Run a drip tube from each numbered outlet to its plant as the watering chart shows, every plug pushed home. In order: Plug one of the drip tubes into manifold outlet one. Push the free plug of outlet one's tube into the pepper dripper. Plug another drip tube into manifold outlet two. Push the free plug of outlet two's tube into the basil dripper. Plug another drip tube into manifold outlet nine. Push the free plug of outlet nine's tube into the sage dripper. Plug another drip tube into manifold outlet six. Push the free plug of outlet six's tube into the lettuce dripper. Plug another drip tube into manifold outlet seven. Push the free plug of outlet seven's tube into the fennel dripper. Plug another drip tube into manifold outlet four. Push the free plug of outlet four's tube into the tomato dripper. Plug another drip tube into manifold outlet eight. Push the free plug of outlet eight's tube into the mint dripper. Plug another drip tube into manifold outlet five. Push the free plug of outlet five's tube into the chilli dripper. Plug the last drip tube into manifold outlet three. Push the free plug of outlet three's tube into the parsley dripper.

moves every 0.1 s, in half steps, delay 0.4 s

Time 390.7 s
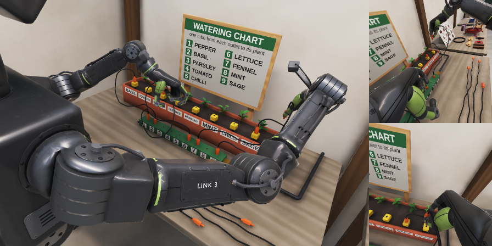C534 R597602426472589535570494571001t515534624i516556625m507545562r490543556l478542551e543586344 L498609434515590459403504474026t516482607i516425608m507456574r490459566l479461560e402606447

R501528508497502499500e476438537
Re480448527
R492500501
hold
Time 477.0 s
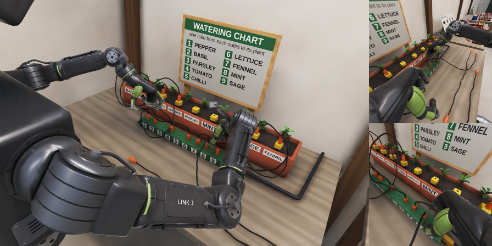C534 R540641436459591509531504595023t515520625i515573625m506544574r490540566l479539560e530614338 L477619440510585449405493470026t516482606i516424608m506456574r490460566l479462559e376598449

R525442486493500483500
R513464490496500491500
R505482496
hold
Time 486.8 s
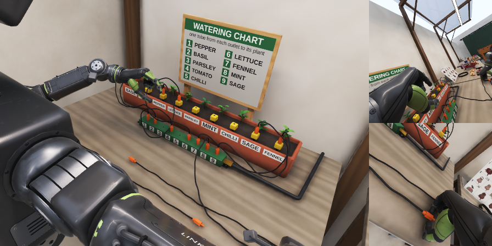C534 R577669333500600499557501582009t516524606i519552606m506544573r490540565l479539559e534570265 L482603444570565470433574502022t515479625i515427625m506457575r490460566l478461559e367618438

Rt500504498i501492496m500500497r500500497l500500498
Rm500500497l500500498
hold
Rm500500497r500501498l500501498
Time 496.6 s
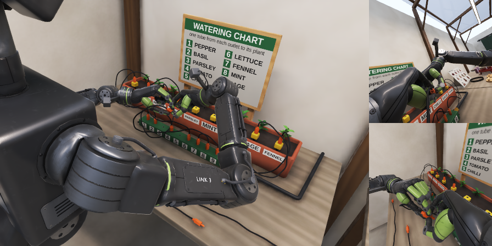C534 R498617436435575486482503598005t518528607i520551608m506545562r490543556l478542551e539610349 L496612435581554478442580485001t516465624i517441624m506457572r490460564l479461558e372628438

Lm500500497r500500497l501499498
Lm500500497r500500497l500500498
Lm500500497l500500498
Li503518493m500500497r500500497l500500498
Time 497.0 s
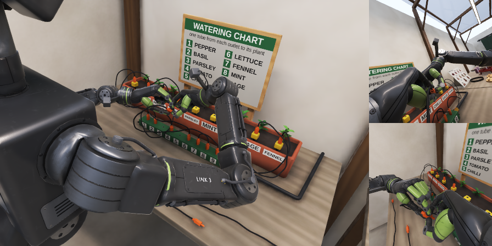C534 R499617436435575486482503598005t517528607i520551608m506545562r490543556l478542551e539610349 L496612435581554478442580485000t516464623i516441624m507457571r490460563l479460557e372628439

hold
Lm500500497r500499497l500499498
hold
Rt498502499i500493495
Rt499501500i500498499 Lm500499498r500499499l500499499
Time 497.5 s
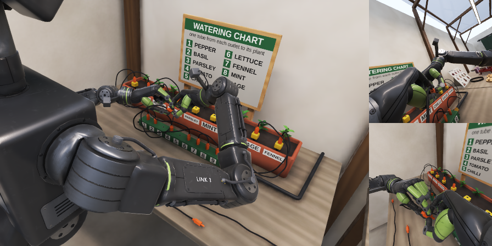C534 R499617436435575486482503598005t517528607i520551608m506545562r490543556l478542551e539610349 L496612435581554478442580485000t516464624i517441625m507456567r490460559l479460554e372628438

Rt500499500i499501500
Rt501496501i497503500
Rt500494500i499505500 L499496498r499499499
Rt497486503i498525500m500499505r500498503l501498502
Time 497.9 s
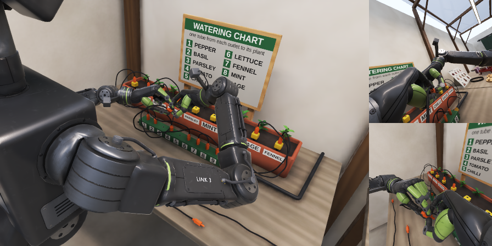C534 R499617436435575486482503598005t517528607i523551608m506545562r490543556l478542551e539610349 L496612435581554478442580485000t516463624i517441625m507456564r490459557l478459552e372628438

Rt498487503i497523500m500499506r500499503l500499503
Rt498494499i497517499m500501507r500498507l501498506
Rt501503497i497505500m500500506
Ri498500500m500500506r500500504l500500503
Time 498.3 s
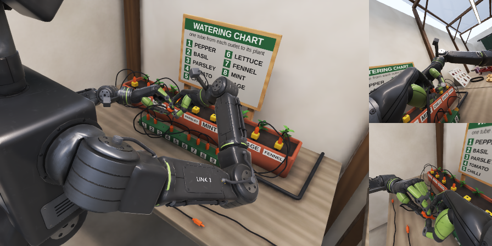C534 R499617436435575486482503598012t517523608i521555608m506545562r490543556l478542551e539610349 L496612435581554478442580485000t516463624i517441625m507455563r490458556l478458551e372628439

Rm500499504r500500502l500500502
Rr500500502l500500502
Rm500500501
R499498498
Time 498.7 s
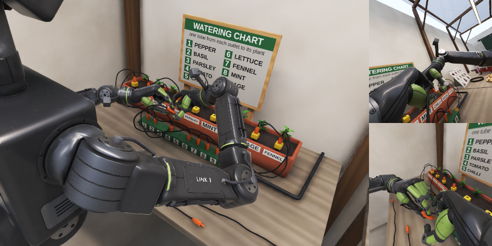C534 R499617436435575486482503598029t515516607i517576608m506544571r490541563l479539557e539610349 L496612435581554478442580485000t516463624i517441625m507455563r490458556l478458551e372628439

R502500499r500499501
R511506500
R520508501
R534500500
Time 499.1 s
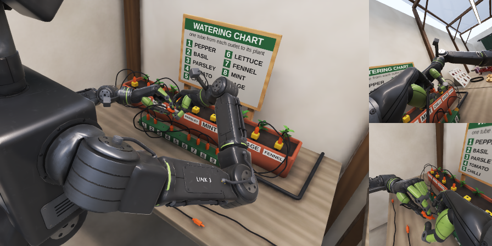C534 R499617436435575486482503598026t516518607i516575608m506544574r490541565l478539559e539610349 L496612435581554478442580485000t516463624i517441625m507455563r490458556l478458551e372628439

R549490494501502497500
R561482476502504495500 L502496499
R568478454503506492500 L506494500499498503500
R574480437504510488500 L522492502495494508500
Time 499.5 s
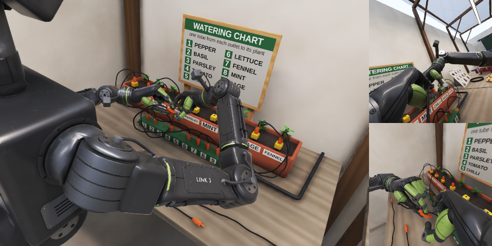C534 R502618436435575486482503598026t516518607i516575608m506544574r490540566l478539559e539610349 L496612435581554478442580485000t516463624i517441625m507455563r490458556l478458551e372628439

R576486425505510485500 L538488509491488514500
R576488421506510487500 L551484516487484522500
R574488420504510488500 L560480522484480525500
R573486422504510488500 L563478525483478528500
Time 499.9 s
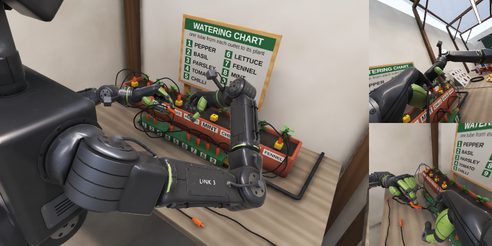C534 R516615430438578490486502599026t516518607i516575608m506544574r490540566l478539559e544607339 L497611436580555478441579484000t516463624i517441625m507455563r490458556l478458551e376630438

R573486424505510485500 L563480525483478528500
R569488428506510487500e508472422 L560482528483478528500e593462513
R558490434504508488500 L557486531483480528500e574440531
R541492452501506491500 L551492542483480528500e559424541
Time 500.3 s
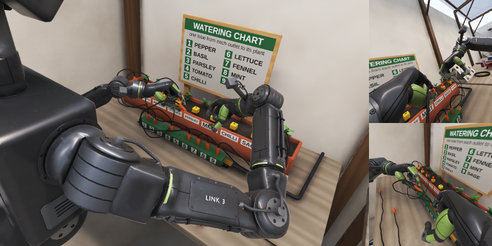C534 R533612413446584498494499600026t516518607i516575608m506544574r490540566l478539559e549604321 L509609440573566481432566467000t516463624i517441625m507455563r490458556l478458551e396632435

R524494473500504496500 L546498551485478527500e551416542
R509496490 L545500555484478525500e553416531
L545500555482480526500e563424512
L544500553482480526500
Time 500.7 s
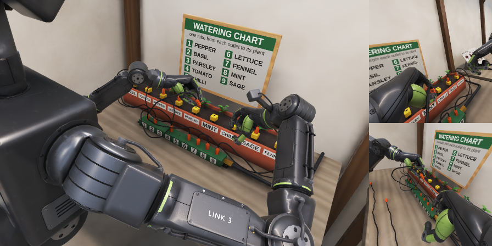C534 R548611398454589505501495600026t516518607i516575608m506544574r490540566l478539559e550598305 L522606447560578482427545449000t516463624i517441625m507455563r490458556l478458551e413620441

L544502552485480527500
R497496497 L540504547486482525500
L532512539488484520500e561426476
L519526527492488514500e538446483
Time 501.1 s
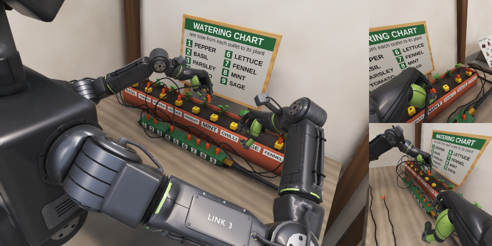C534 R551611396455589505502495600026t516518607i516575608m506544574r490540566l478539559e550598304 L533607459546586479429521433000t516463624i517441625m507455563r490458556l478458551e426603444

L508538516497494508500e517474489
L500548506e505502496
L497548503e497512499
L496548501e496512500
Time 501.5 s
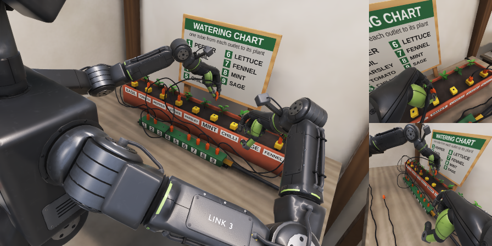C534 R551610395455589505502495600026t516518607i516575608m506544574r490540566l478539559e549598304 L541610469534590474437502423000t516463624i517441625m507455563r490458556l478458551e439588440

L497542499e496508500
L497530497e498502501
L495514498e498500501
L496502500e502496499
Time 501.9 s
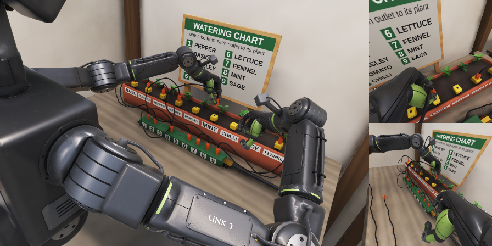C534 R551610396455589505502495600026t516518607i516575608m506544574r490540566l478539559e549598304 L542621470532591474438499422000t516463624i517441625m507455563r490458556l478458551e438590440

L496500500e503498497
hold
hold
hold
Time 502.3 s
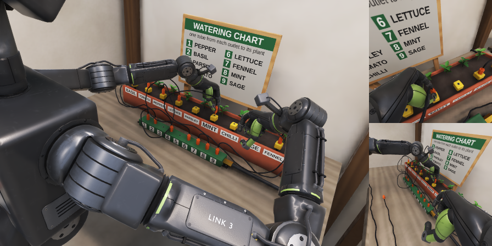C534 R551610396455589505502495600026t516518607i516575608m506544574r490540566l478539559e549598304 L542626470532591474438500422000t516463624i517441625m507455563r490458556l478458551e437590441

hold
hold
L494496500
hold
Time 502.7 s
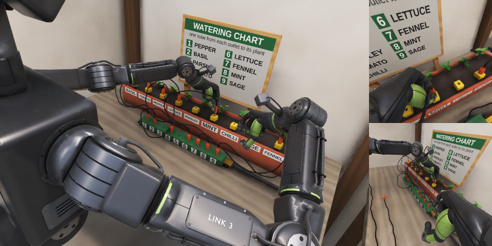C534 R551610396455589505502495600026t516518607i516575608m506544574r490540566l478539559e549598304 L542627470532591474438500422000t516463624i517441625m507455563r490458556l478458551e437590441

L496498500
hold
hold
hold
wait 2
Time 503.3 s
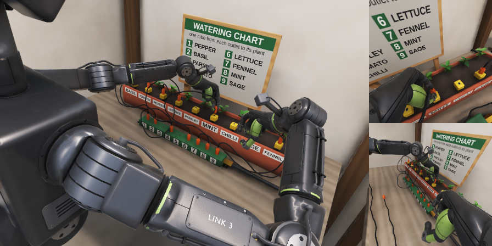C534 R551610396455589505502495600026t516518607i516575608m506544574r490540566l478539559e549598304 L542627470532591474438500422000t516463624i517441625m507455563r490458556l478458551e437590441

hold
hold
hold
L495500498498500501500
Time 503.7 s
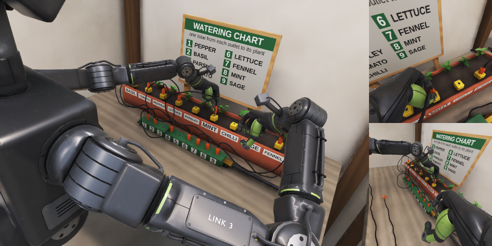C534 R551610396455589505502495600026t516518607i516575608m506544574r490540566l478539559e549598304 L542627470532591474438500422000t516463624i517441625m507455563r490458556l478458551e437590441

L495502498
L497506499498500501500e505492496
L497510499498500501500e505492496
L496508500e504494499
L496508500e504494499
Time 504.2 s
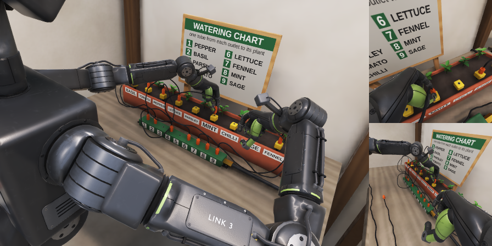C534 R551610396455589505502495600026t516518607i516575608m506544574r490540566l478539559e549598304 L541627470532591473438499422000t516463624i517441625m507455563r490458556l478458551e437590441

L496508500e504496499
R498498501 Le504498499
L496506500498500501500
hold
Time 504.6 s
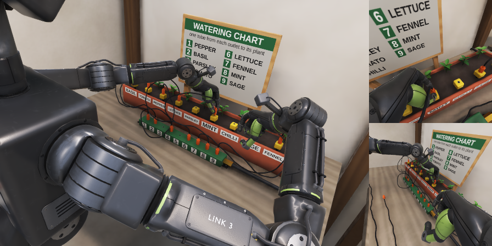C534 R551610395455589505502495600026t516518607i516575608m506544574r490540566l478539559e549598304 L542629470532591472438498422000t516463624i517441625m507455563r490458556l478458551e437589441

hold
hold
L495508498t502475489i503525489
L494514496t503473488i504526488r500499500
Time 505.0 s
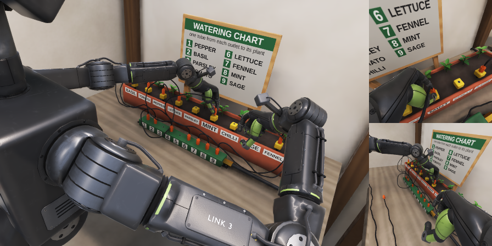C534 R551610396455589505502495600026t516518607i516575608m506544574r490540566l478539559e550598304 L541629470532590472438497422000t516463624i517441625m507455563r490458556l478458551e437588441

L494522496i504527487e499504498
L492528497e500502500
L492530497
L494528496
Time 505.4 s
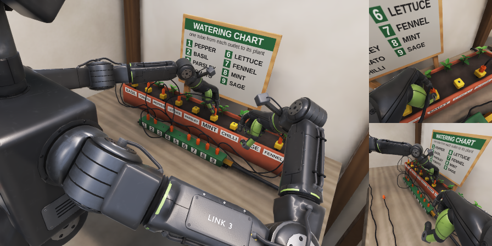C534 R551610396455589505502495600026t516518607i516575608m506544574r490540566l478539559e550598304 L541629470532590471438498422000t516463624i518442625m507455563r490458556l478458551e437589441

L492520497
L495512498
L495506498
L496500500
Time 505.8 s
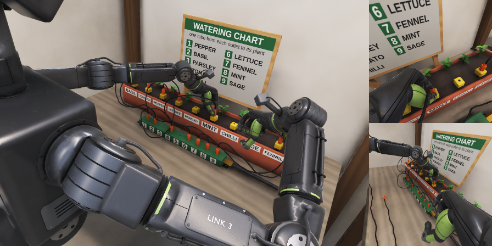C534 R551610396455589505502495600026t516518607i516575608m506544574r490540566l478539559e550598304 L541631470533590472438499422000t517463624i516442625m507455563r490457556l478458551e437588442

L496500500
L495500498e502492499
hold
hold
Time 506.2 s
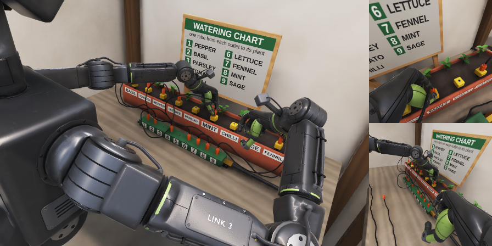C534 R551610396455589505502495600026t516518607i516575608m506544574r490540566l478539559e550598304 L541631470532590472438498422000t517463624i516442625m507455563r490457556l478458551e437588442

L495498498i505525488
L495496498t501476490i504523490
L495494498t501477491i504522491
Lt501478491i503521491
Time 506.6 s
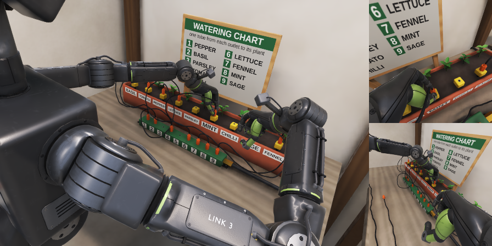C534 R551610396455589505502495600026t516518607i516575608m506544574r490540566l478539559e550598304 L542631470532590471438497422000t517463624i516442625m507455563r490457556l478458551e437587442

Lt501479491i502521491
Lt501480492
hold
Li504520492
hold
